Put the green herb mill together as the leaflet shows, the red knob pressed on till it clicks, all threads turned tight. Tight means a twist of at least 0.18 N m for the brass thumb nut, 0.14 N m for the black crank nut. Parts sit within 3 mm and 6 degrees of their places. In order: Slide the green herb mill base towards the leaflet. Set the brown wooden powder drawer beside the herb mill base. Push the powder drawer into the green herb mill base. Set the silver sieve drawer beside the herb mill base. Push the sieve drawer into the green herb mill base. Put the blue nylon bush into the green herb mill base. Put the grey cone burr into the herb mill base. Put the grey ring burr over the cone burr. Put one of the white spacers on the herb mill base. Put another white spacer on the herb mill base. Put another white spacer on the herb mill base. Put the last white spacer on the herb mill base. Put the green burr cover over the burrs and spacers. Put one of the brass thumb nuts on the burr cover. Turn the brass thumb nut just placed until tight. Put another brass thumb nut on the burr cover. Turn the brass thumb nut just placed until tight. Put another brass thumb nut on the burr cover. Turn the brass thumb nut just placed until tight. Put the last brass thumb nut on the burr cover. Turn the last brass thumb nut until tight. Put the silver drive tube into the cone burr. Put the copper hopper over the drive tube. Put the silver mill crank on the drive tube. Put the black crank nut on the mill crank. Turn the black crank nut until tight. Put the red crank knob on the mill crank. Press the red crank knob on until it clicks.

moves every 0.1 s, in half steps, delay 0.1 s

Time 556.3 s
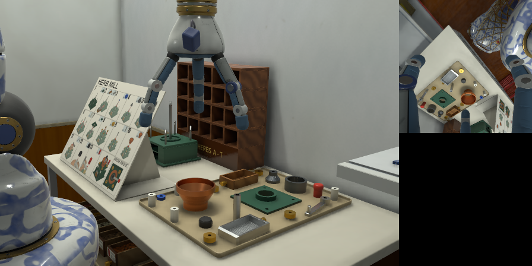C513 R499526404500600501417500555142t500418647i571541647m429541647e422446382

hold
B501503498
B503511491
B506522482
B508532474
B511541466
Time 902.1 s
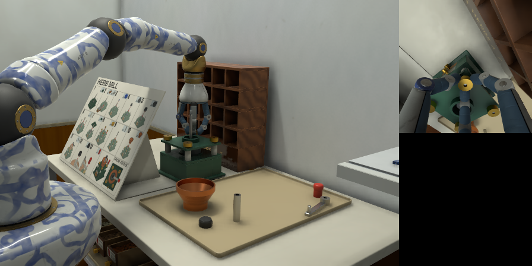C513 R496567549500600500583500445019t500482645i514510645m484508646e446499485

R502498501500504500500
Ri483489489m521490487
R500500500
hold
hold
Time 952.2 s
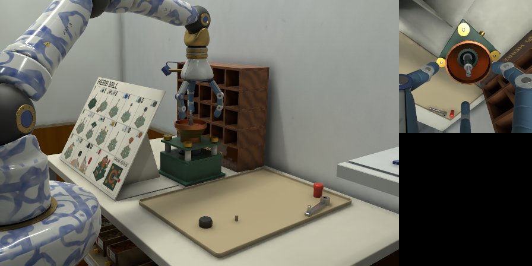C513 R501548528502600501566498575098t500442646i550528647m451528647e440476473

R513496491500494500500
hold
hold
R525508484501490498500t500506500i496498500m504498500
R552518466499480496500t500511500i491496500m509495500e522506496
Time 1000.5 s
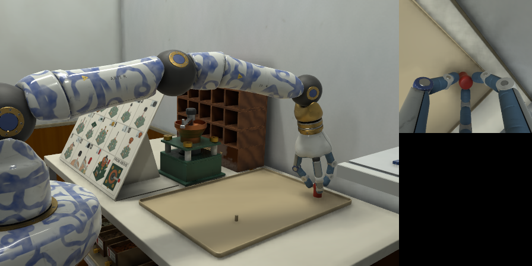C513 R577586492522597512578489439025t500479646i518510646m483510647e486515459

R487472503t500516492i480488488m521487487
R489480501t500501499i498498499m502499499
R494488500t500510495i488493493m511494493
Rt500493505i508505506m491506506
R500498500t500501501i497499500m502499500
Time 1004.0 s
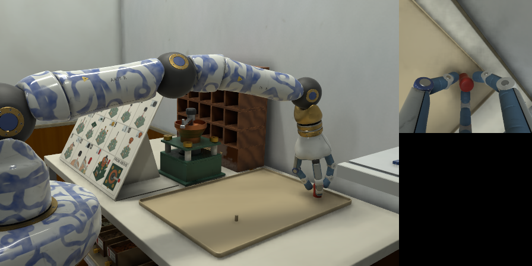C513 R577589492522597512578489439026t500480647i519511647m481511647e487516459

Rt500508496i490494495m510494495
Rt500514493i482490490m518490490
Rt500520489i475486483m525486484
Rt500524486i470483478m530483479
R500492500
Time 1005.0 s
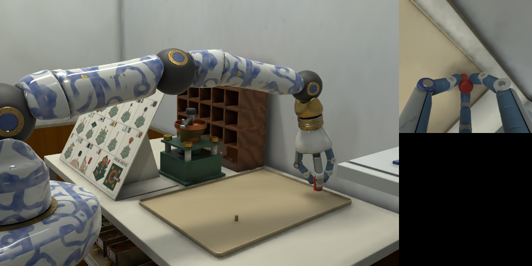C513 R577584492523597512578489439017t500484645i514508645m484509645e486514459

R500492500
hold
hold
hold
R476486506
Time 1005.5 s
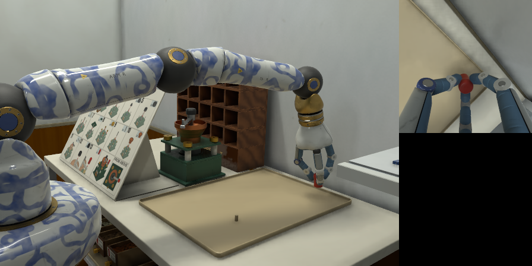C513 R577582492522597512578489439017t500484645i514508645m484509645e486514459

R447472511499502502500
R416458519
R401452521499504502500e406408551
R389446522
R386444523499504504500
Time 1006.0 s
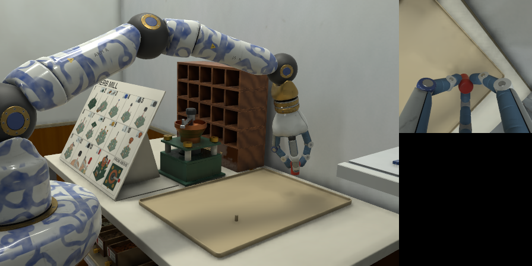C513 R560574496522597512577490437017t500484645i514508645m484509645e472497468

R386444523
R388444526499504504500
R386444525499504504500
R386442525499504504500
R388442524499504504500e404450487
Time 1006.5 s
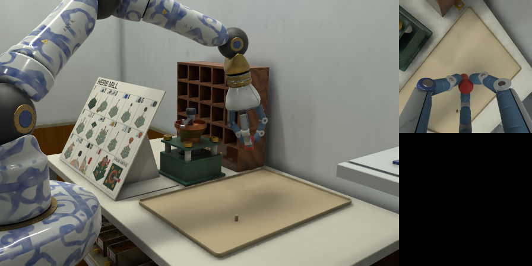C513 R530559502521597511575491435017t500484645i514508645m484509645e446476471

R388444524499504504500e408456481
R388444526499504504500e410460474
R390444524
R399450523499504502500
R416458519
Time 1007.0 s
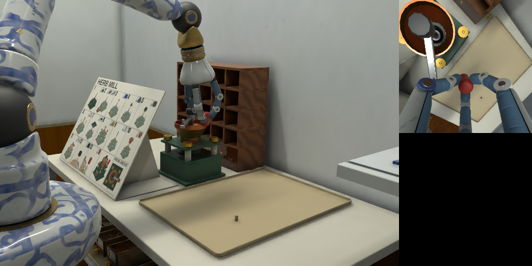C513 R501545508520597511574493433017t500484645i514508645m484509645e422464465

R438474514499502504500
R460490510
R480502505
R493506502
R500506500
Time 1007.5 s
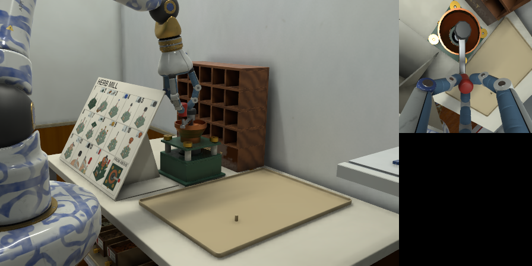C513 R489541510518598511573494432017t500484645i514508645m484509645e412460459

hold
hold
R500498500
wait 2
R500502500
R502504501501500498500
R502508501
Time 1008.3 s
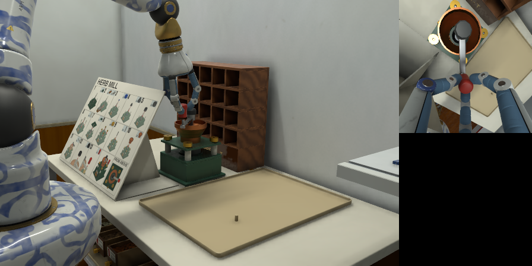C513 R489542510518598511573494432017t500484645i514508645m484509645e412461460

R502510501
R500510500
R500510500502500501500
R500512500
R500512500
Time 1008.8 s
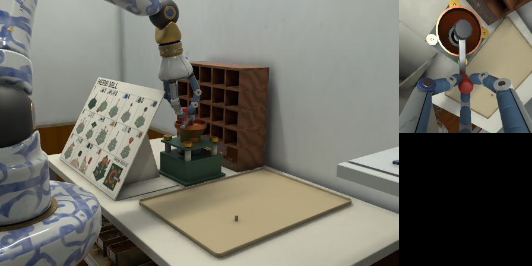C513 R489545511519598511573494432017t500484645i514508645m484509645e413461460

R500510500
R500506500t500521488i474485482
hold
hold
hold
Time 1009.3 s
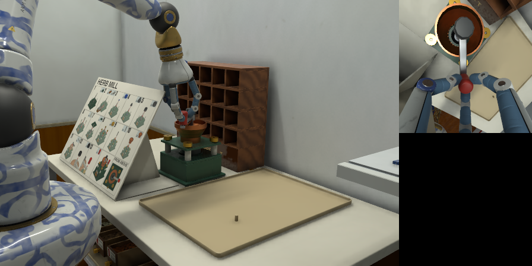C513 R489547511519598511573494432017t500484645i514508645m484509645e413461461

Rt500511495i486492493m515491492
Rt500501500i499500500m501500500
Rt500499500i501500500m499500500
Rt500499499i501500499m499501499
Rt500498499i501500499m499501499
Rt500498500i501501500m499501500
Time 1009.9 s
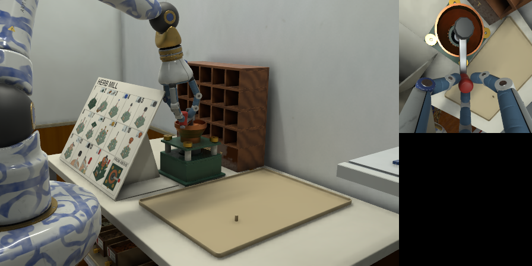C513 R489547511519598512573494432022t500482646i517509646m482510646e413461461

Rt500497500i502502500m498501500
Rt500498500i502501500
Rt500498500i502501500
Rt500497501i502501501m499501501
R500498500497500503500t500497501i502502501m499501501
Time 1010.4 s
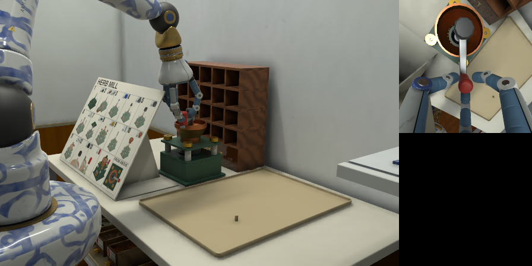C513 R489547511519598512573494432028t500478645i519511646m480511645e413461461

R502496499495498511500m499501501
R502496499493494519500
R502496499492494521500t500499500i501501500m499500500
R502496499495494519500
R501496498496496514500i501500500
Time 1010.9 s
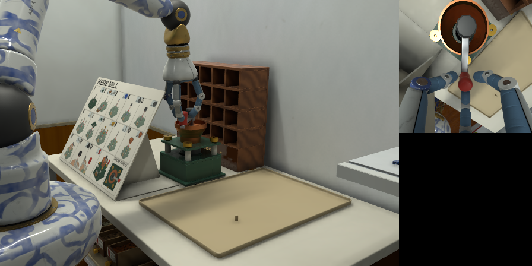C513 R490546510506600507576500435033t500476646i521512646m479512646e418463464

R501498498498498508500
hold
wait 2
Rt500502500i498499500m502499500
Rt500504500i496498500m504498500
hold
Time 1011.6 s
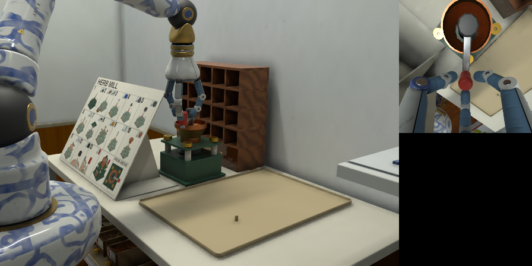C513 R489546510501600506576503436033t500476646i521512646m479512646e422464465

Rt500504500i496498500m504498500
Rt500500501i499500500m501500500
Rt500511495i485491492m515492492
Rt500526485i469482477m531482477
Rt500535475i459477461m541477461
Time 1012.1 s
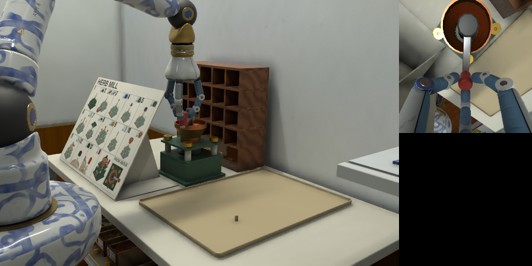C513 R489546510501600506576503436022t500481646i516509646m484509646e422464465

Ri461478463m539477463
R500504500m539477463
R499510502i461477462m539477462
R499512502t500533476i460477460m540476460
R500512500
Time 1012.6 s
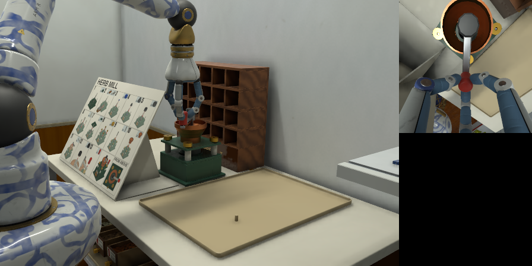C513 R489547510501600506576503436018t500483644i515509644m485509645e422464465

R502514501t500533476m541476459
R502518501
hold
hold
hold
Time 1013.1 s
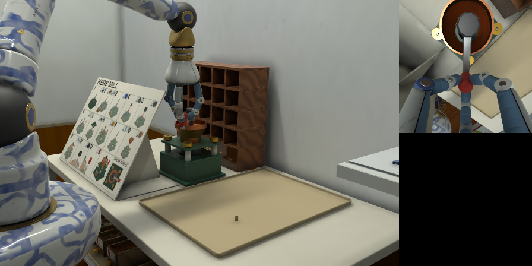C513 R489548510501600506576503436017t500484644i514509644m485509644e422465466

R499520502
R499526502
hold
hold
hold
R501528502
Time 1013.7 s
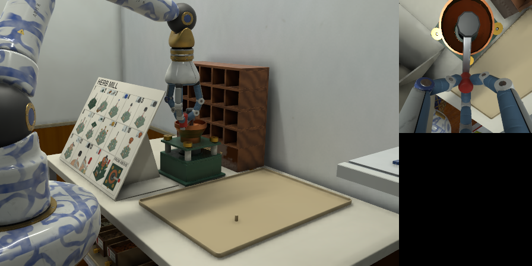C513 R489548510502600506576503436017t500484643i514509643m485510644e422465466

R501532502
hold
R499526502
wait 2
R499510502
R500496500e495502503
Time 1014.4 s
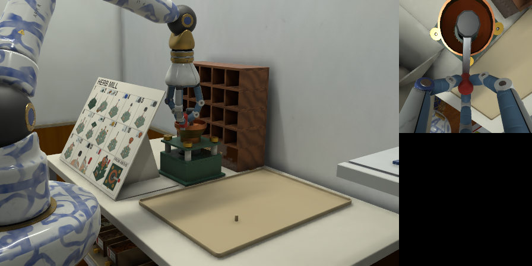C513 R490549510502600506576503435015t500485643i513508643m486509644e422465466

R500484500
R499476498
R499476498
R499480498t500533475m539477461
R499484496
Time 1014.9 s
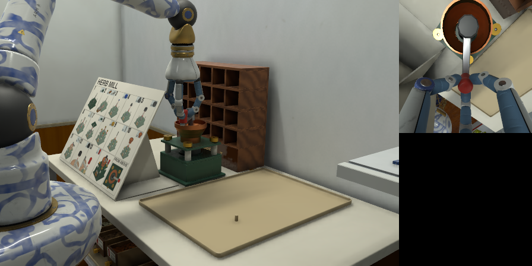C513 R489546511501600505576502436016t500484644i514507644m486509643e421465465

Ri459478459m538477463
hold
hold
R499496496t500530479i462480466m534479470
R499502496t500525484i467483474m529482478
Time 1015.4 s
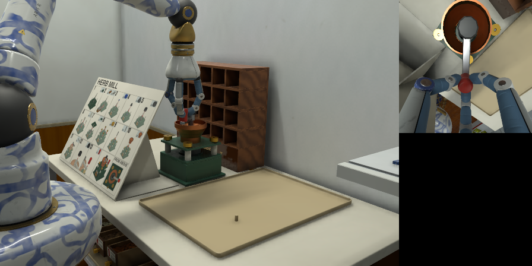C513 R490545511501600505576502436016t500484644i515507644m487509643e421465465

R499506496499500502500t500520489i473487481m523485485
R499508498499500504500t500515493i479490488m516489491
R501504498499500504500t500509496i486494493m510493495
Rt500508497i489496495m509495496
Rt500507497i490497495m507496497
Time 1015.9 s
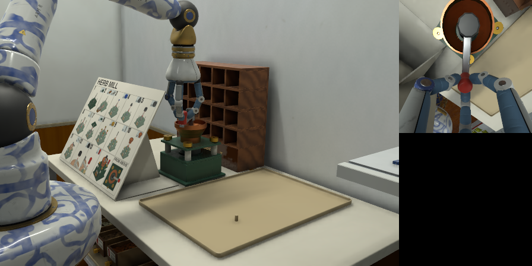C513 R489547510499600504576503435018t500482645i515507645m485509645e422466466

Rt500506497i492497496m506496497
R498500499t500505498i493498497m505497498
R496500501494496507500m504497498
R493500504488494513500t500504498i494498497
R488502505485490519500m504498499
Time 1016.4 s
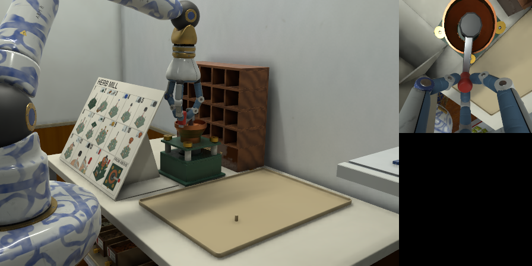C513 R489547511496600501577504437020t500482645i515508645m484509645e423466467

R483502508484488521500i495497498
R481500509487486519500
R478500511489486520500i497496499m506499498
R477500515489484518500t500503499
R479500515491484516500i497495498m506500498
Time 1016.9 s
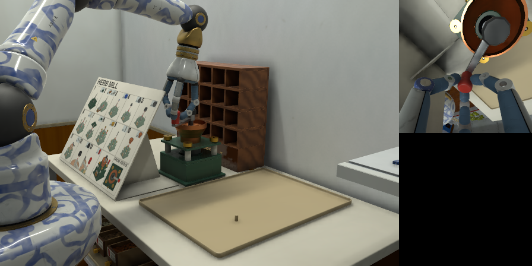C513 R484547513480597487583510445020t500482645i514510645m482508646e430473473

R479500515494484515500i497494498
R481500516496486514500
R483500516497488510500
R484500514500490508500i499493499m506500498
R489500511
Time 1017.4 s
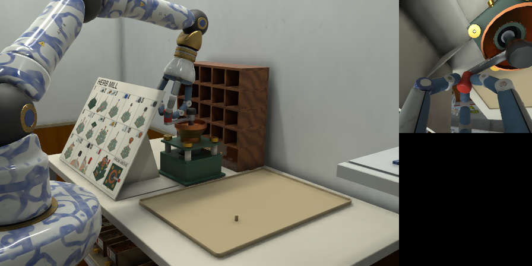C513 R479547517473594480588516455021t500482645i514510645m482509647e434478477

R492500508
hold
R498500501
Ri497494498m507501498
hold
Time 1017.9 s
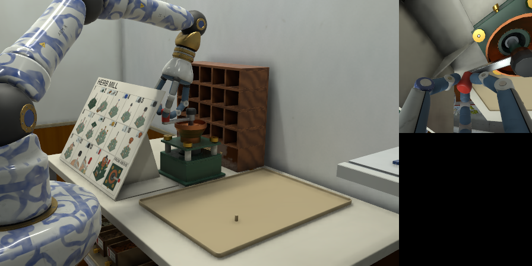C513 R477547518471594480588518457021t500482645i515509645m483509647e435479477

hold
Rt500502499i499497499m503499499
Rt500501500i500501500m499499500
Rt500499500i501501500m498499500
Rt500498500i501501500m498500500
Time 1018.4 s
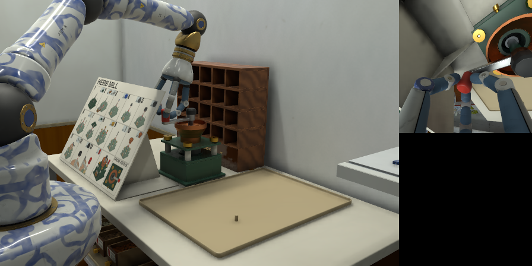C513 R477547518471594480588518457022t500481646i516509645m482511647e435479477

R500498500t500497500i502501500m498501500
Rt500497500i503501500m497501500
Rt500497500i504502500m496502500
R500500500t500497501i504502501
Rt500497501i504502501
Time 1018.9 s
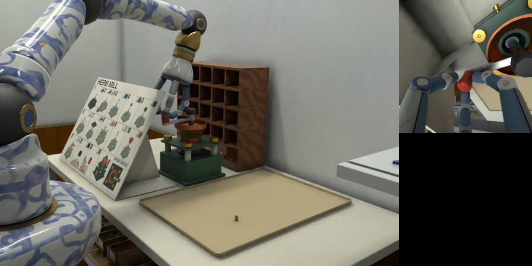C513 R477547518471594480588518457031t500477646i519511645m478512647e435479477

hold
R502490501t500498500
R507472504
R514454510503500495500
R517442515507500488500
